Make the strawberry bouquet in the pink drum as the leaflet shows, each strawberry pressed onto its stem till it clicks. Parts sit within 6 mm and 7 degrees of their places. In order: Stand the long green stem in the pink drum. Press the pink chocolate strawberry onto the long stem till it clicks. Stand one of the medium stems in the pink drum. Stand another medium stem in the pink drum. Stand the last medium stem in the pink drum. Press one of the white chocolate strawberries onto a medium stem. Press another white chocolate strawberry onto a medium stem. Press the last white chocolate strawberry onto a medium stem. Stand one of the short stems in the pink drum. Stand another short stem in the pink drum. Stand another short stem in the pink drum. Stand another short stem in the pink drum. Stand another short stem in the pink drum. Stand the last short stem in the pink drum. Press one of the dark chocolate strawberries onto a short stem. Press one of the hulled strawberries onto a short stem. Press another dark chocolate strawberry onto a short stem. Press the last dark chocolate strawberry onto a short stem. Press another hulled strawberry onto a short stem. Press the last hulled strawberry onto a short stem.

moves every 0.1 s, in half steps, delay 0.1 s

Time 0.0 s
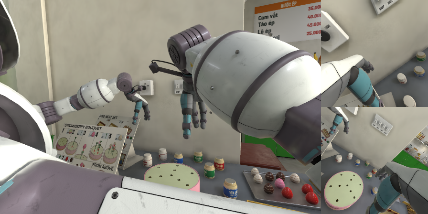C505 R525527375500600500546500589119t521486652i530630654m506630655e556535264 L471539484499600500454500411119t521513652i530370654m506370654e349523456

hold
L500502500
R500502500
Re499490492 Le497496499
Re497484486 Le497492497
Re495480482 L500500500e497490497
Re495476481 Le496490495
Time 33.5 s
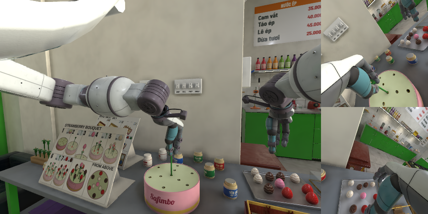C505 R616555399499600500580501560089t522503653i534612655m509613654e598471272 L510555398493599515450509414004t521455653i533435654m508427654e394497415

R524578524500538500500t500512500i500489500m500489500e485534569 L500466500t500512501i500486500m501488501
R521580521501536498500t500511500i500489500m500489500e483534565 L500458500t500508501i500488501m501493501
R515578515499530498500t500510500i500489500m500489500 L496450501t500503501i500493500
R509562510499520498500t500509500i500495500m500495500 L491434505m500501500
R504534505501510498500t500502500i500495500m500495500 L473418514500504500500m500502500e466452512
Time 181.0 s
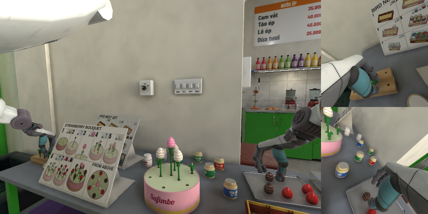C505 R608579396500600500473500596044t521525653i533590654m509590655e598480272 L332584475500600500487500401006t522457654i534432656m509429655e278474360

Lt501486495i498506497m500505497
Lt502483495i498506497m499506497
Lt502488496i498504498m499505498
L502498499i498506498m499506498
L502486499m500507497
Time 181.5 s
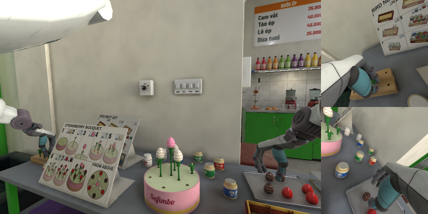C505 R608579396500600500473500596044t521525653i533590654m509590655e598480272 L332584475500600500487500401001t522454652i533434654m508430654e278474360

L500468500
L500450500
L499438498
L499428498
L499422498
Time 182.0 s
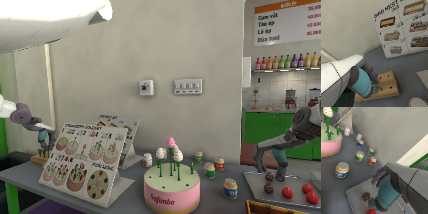C505 R608579396500600500473500596044t521525653i533590654m509590655e598480272 L332574475500600500487500401001t522454652i533435654m509430654e277472357

L500410500
L500398500500500500500t501488496
L498390501501498502500t501489497i499505498
L500388500t501487496i499506498
L502388499t501486495i499507497m499508496
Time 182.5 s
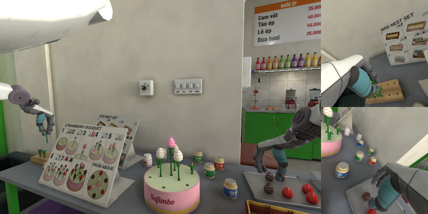C505 R608579396500600500473500596044t521525653i533590654m509590655e598480272 L332550475500600501488501401001t522454652i533435654m509430654e273467351

L506386498500498500500t501485495
L522390489
L544398479
L571418465498498501500
L591438455
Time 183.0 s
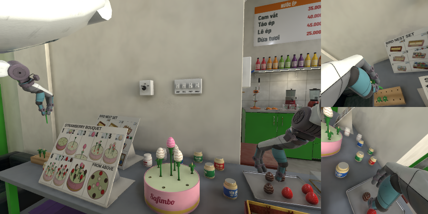C505 R608579396500600500473500596044t521525653i533590654m509590655e598480272 L336521472500600501489501401000t522453652i534437654m508430654e272464348

L604460449501498502500
L611476445
L613490444498498501500
L613496444498498501500
L613500444e531502556
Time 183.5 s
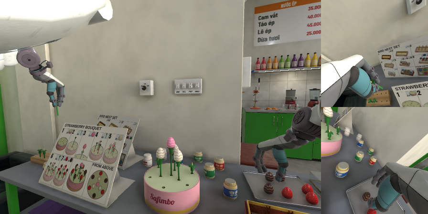C505 R608579396500600500473500596044t521525653i533590654m509590655e598480272 L363510459499600502491502400000t522453652i534437653m508430654e275465354

L613500444500498500500
L622496440
L622500438
L615502444498498501500
L613500444e570504584
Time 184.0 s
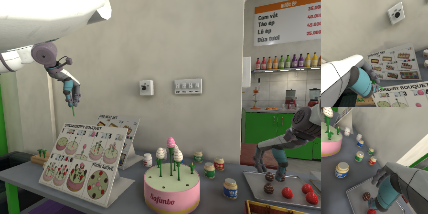C505 R608579396500600500473500596044t521525653i533590654m509590655e598480272 L392510444499600502493502400000t522453652i534437653m508430654e285467370

L613498444501498502500e579500587
L613498444501498502500e590502588
L614498442e600504588
L614502442498498501500t500486496i499504499m500509496e610502585
L612500443e619502580
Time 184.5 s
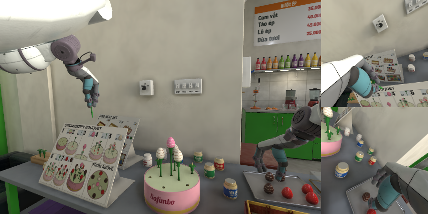C505 R608579396500600500473500596044t521525653i533590654m509590655e598480272 L422509429498600503495503400000t522453652i534437653m508430654e306468393

L613498444e627500574
L612500443501498502500e634490567
L614500442e638446558
L614502442500498500500e637404544
L612508443e637388529
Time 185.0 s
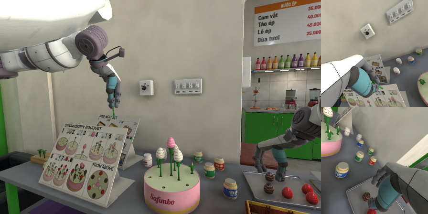C505 R608579396500600500474500596044t521525653i533590654m509590655e598479272 L452509414497600503497503400000t522452653i534436654m509430654e340464412

L611516443500498500500e642400517
L605530445e641442511
L592556452500498500500e628494511
L576578461e614502505
L551598475e587514500
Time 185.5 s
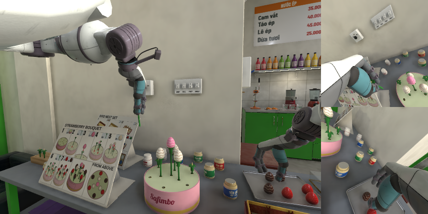C505 R608579396500600500473500596044t521525653i533590654m509590655e597480273 L480517400496600504499504400000t522452653i534436654m509430654e377445417

L529606485500498500500e556540505
L510616493e535568506
L501618498e524574505
L499604502501500498500e517564501
L498592501502500499500e515556500
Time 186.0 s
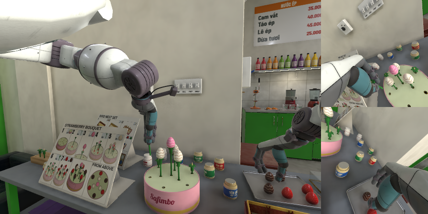C505 R608579396500600500473500596044t521525653i533590654m509590655e598480272 L487548396495600503500503400000t522452653i534436654m509430654e394460418

L499568498e513542501
L499548498e508530500
L500524500
Lt499487495m499510495
L498500501
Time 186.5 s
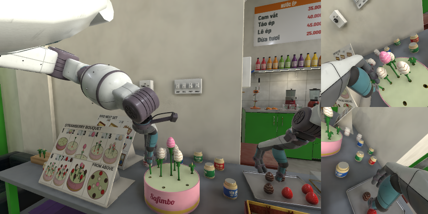C505 R608579396500600500474500596044t521525653i533590654m509590655e598480272 L488561396495600504500504400000t522452653i534436654m509430654e396466418

hold
L500500500
L502502499501500504500
L502506499502500508500
L502508501503500510500
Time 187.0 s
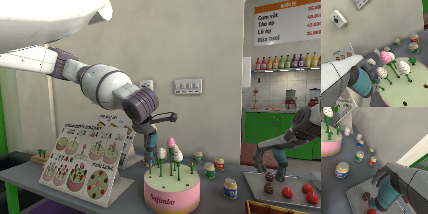C505 R608579396500600500473500596044t521525653i533590654m509590655e598480272 L487561396495600504500504400000t522452652i534436654m508430654e397466418

L502510501502500508500
L500510500
L498510501501500502500
L498510501
L500510500
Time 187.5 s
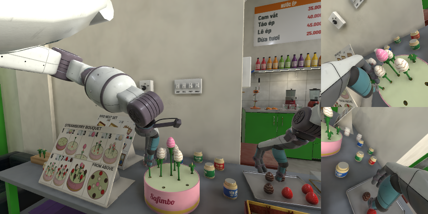C505 R608579396500600500473500596044t521525653i533590654m509590655e598480272 L487564396489599506500506400000t522452652i534436654m508430654e400467417

L502512499
L502512499
L500512500
L500510500
L500510500e504500499
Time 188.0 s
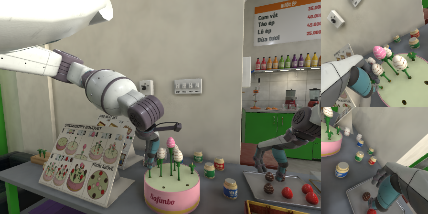C505 R608579396500600500473500596044t521525653i533590654m509590655e598480272 L487567396489599506500506400000t522452652i534436654m508430654e401470417

L500510500
L500510500
L499512498
L500512500
L500510500t499487495m500511494
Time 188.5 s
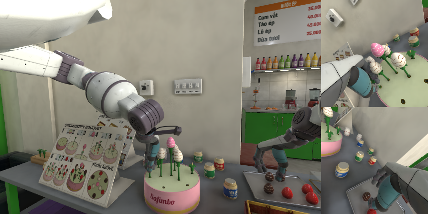C505 R608579396500600500473500596044t521525653i533590654m509590655e598480272 L487570396489599506500506400000t522452652i534436654m508430654e402471417

L500510500
L500510500
L500512500
L500512500
L500512500
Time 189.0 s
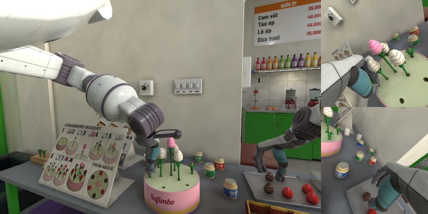C505 R608579396500600500473500596044t521525653i533590654m509590655e598479272 L487573396489599506500506400000t522453652i534437654m509430654e402473417

L500512500
L500510500
L500510500
L500500500
hold
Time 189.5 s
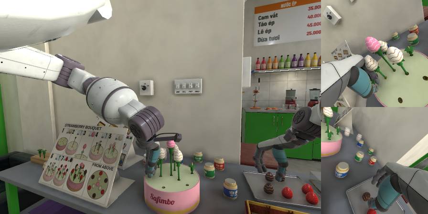C505 R608579396500600500473500596044t521525653i533590654m509590655e598479272 L488575396489599506500506400000t522453652i534437654m509431654e402475417

hold
hold
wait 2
L498502501t499491497i499502499m500508497
Lt500497499i500501500m500502499
Lt500501500i500499500m500499500
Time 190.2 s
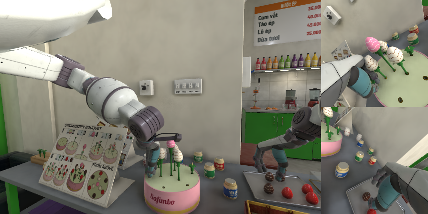C505 R608579396500600500473500596044t521525653i533590654m509590655e598479272 L487575396489599506500506400000t522453652i534437654m509430654e402475417

hold
Lt500501500i500499500m500499500
L500500500t500501500i500498500
L500490500t500503500i500496500m500497500
L500478500t500508500i500488500m500492500
